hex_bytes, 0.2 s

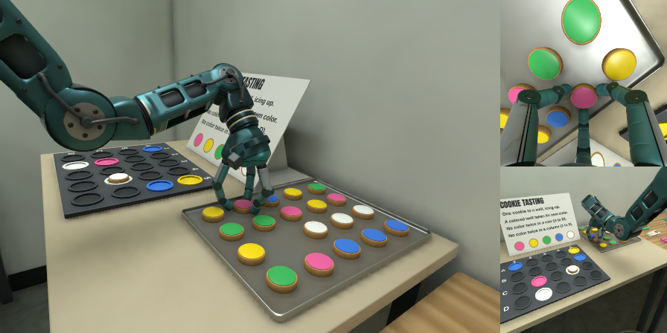R 2 275 557, 0 100 0, -74 0 68, 45, tips 0 -30 152, 27 15 152, -27 16 152. Base. Camera 296, 2 33 94, 100 -5 0

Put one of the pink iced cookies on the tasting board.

7FD7FF80F800800800BF480081D7F37C97E27E683E7D77E6800800800
